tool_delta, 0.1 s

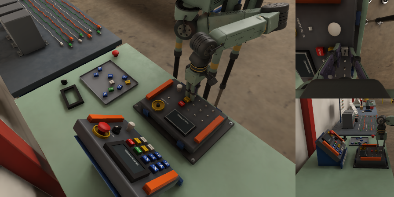R 173 647 555, 0 100 0, 76 0 65, 23. Base. Camera 716, -3 77 63, 100 3 0

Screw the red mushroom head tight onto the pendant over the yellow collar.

R500500495500500500511 B500500500
